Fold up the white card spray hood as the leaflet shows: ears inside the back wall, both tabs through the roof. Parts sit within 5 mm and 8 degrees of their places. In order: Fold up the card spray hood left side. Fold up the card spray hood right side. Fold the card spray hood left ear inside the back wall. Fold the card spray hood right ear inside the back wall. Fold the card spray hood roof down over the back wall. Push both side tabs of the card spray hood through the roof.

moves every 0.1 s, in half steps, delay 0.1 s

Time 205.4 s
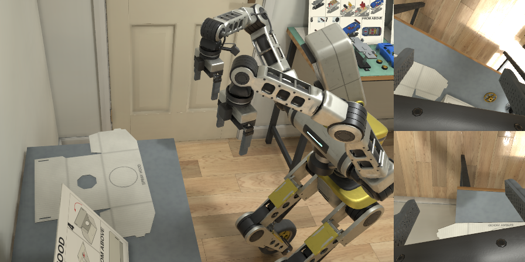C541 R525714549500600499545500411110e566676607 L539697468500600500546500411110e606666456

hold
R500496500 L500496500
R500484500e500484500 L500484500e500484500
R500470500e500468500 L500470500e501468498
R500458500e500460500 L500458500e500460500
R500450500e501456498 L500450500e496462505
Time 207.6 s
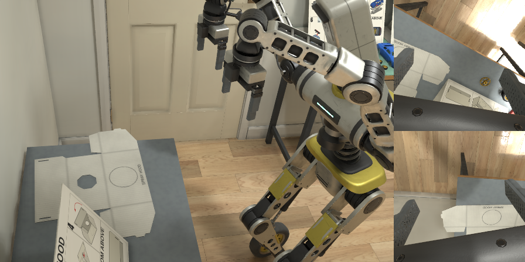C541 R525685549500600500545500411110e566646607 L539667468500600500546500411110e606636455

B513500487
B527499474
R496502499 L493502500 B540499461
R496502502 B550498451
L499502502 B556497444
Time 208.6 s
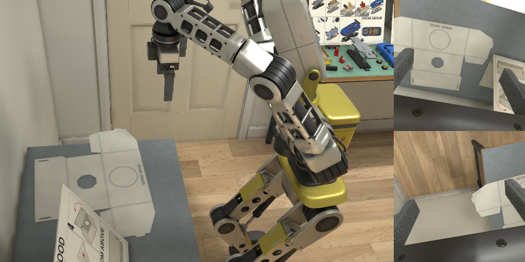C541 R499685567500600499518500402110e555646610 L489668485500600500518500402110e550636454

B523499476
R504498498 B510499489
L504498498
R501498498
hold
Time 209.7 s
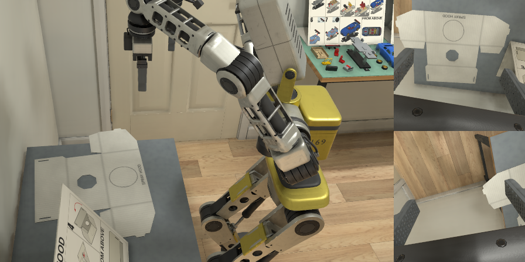C541 R493685573500600500510500400110e552646612 L477668492500600500510500401110e535636456

R497502520496512502500
R497504530492520504500
R497506540491528506500e523520522
R497508550489534504500e528524523
R497514555486540505500e528534529
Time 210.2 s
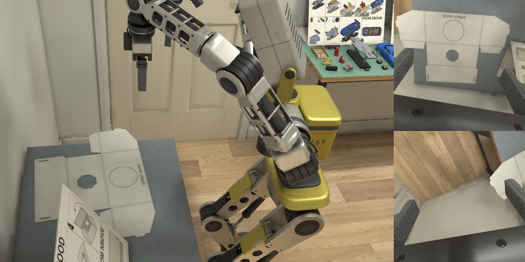C541 R493686581496600494491493401110e556650616 L477667492500600500510500401110e535636456

R496524559485544504500e528546533
R495532561482546501500e524554535
R494540558478548499500e522560534
R491550553477550498500e518568533
R488562543475548494500e510576530
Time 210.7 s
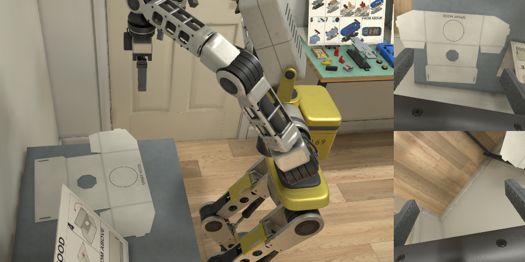C541 R491694597489597479450476417110e563663625 L477668492500600500510500401110e535636456

R483570530474546491500e499580524
R475576514474544488500e488582519
R468578496474540485500e478582513
R462580477478534483500e462578507
R458578459482530481500e453578500
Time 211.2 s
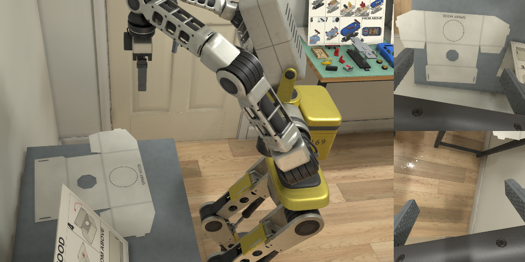C541 R483717600487590459417467455110e558690631 L477667492500600500510500401110e535636456

R455572444486524479500e440568490 Le500500500
R455566437491518478500e433554483
R453560430501512478500e422544474
R457556431510508480500e421532469
R462542434515504484500e422516464
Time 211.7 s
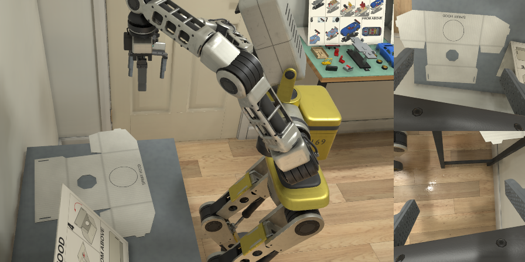C541 R471735583498590457406484471110e539704625 L477668492500600500510500401110e535636456

R463532435520502487500e424504461
R465522439523502492500e433498460
R469512444524504495500e440490460
R470506453524504498500e443482460
R471500461527502500500e447474461
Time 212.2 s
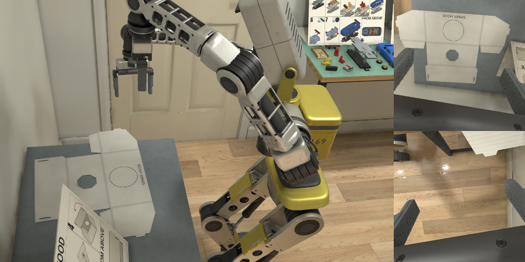C541 R463740568505597474404497471110e524704616 L477667492500600500510500401110e535635456

R475496466525502504500e458476463
R478492473522502504500e467476468 Le501496498
R483492480519502504500e474474475
R485492486515502506500e480482480 Le499506502
R489492492511502506500e486490485
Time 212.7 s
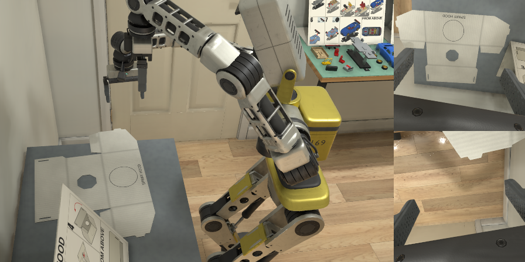C541 R457739560502600496404501473110e512697606 L477668492500600500510500401110e535637456

R495496494506502502500e492490491
Re497494498
hold
hold
hold
R498508499500500500491 L501520486500488500493e502492471
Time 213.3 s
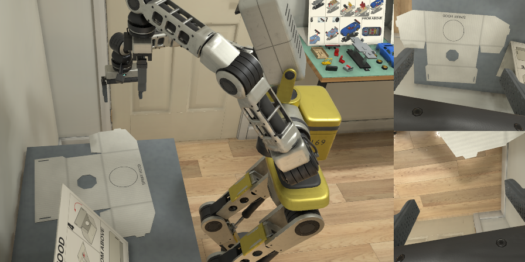C541 R455738559500600500403500474110e511695604 L477667492500600500510500401110e535637456

R494518498500500500472 L504544468500474500479e503490440
R491530496 L504566448500460500500e502496417
R491538496500500500482 L504584438500450500487e499504407
R490540497 L505592434500446500500e495514406
R490540497500500500482 L506592435500444500486e495522414
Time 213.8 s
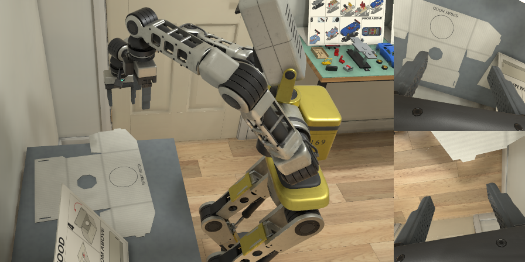C541 R454744559500600500403500474064e510697603 L478681482500600500538500408076e535636439

R490538497 L506592435500444500500e495528419
R490538497500500500483 L506592432500444500486e496534425
R488538496 L506592432500444500500e495542426
R490538497502500501486 L506592432500444500487e494548428
R492536497 L506592432501444498500e494556428
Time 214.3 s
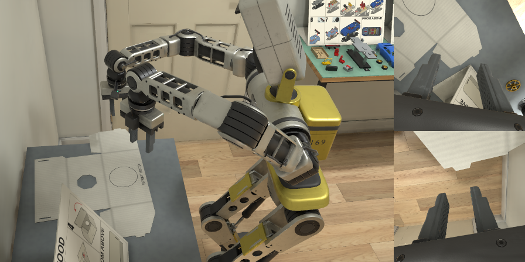C541 R451755558501600500403501474029e508701601 L479707464500600500580500440048e534644417

R492532497499500502493 L506592432501444498486e496562432
R492528497 L505592434500444500500e501568436
R494524498500500500494 L506592435499444502488e504568441
R496520499 L506592435498444499500e509568444
R497518500 L505592436500448500492e509566454
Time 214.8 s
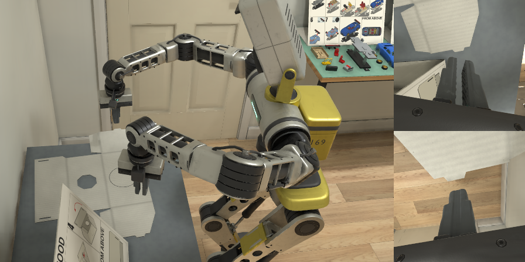C541 R449763557500600500403500474000e508705599 L481733445500600500599500490008e534662398

R499514502 L504596448500456500500e508566463
R500510500 L503598462500468500500e500558477
R498510499 L501590478500482500500e494548488
R498510499 L502576491e488548496
R500508500 L500554497499498502500e492538497
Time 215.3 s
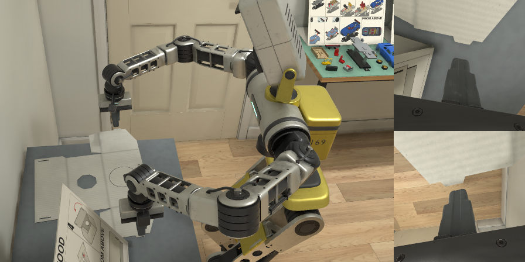C541 R448767557500600500403500474000e507706598 L482759433500600501597499525000e534679390

R502508501 L500534500
L500518500
R500504500 L500512500
hold
hold
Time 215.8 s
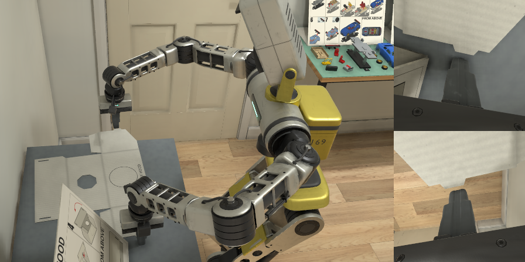C541 R449769557500600500403500474000e507707598 L482768432499600500596501526000e533684390

hold
R499498494 L498506506
R500498490 L494502511
R501500488 L492502517
R503500490499500502500 L495502516499502502500
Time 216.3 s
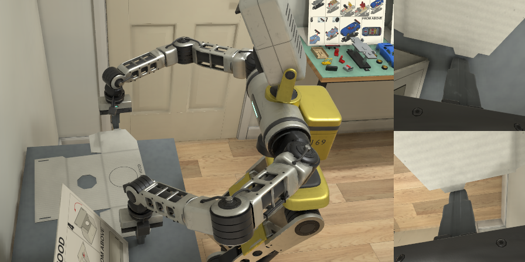C541 R449769556500600500403500474000e507707598 L481768434500600500596500526000e532684390

R502500491496500515500 L498502509496500515500
R503498490491498528500 L498500509494500528500
R503498490489498534500 L499500512494502535500
R502496487488500533500 L499498512495502534500e522510481
R504492485488498519500 L499494512503500522500e520514483
